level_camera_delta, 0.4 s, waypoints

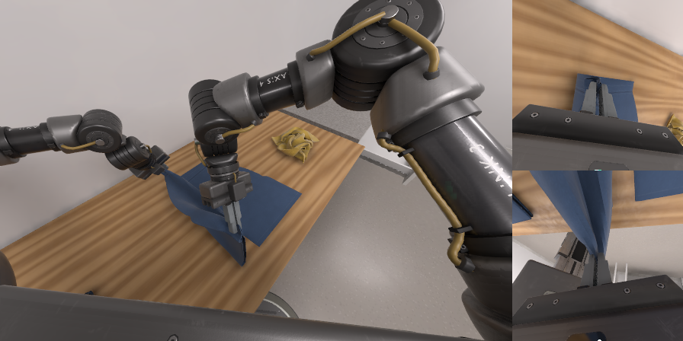R -50 390 173, 15 81 -57, 69 33 65, 4. L -362 489 453, -7 85 52, 68 -34 65, 7. Base. Head 5 48. Camera 737, 0 74 67, 100 0 0

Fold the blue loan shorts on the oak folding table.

R514501516499502506498 L507500508496499504501 B500500500 E501500
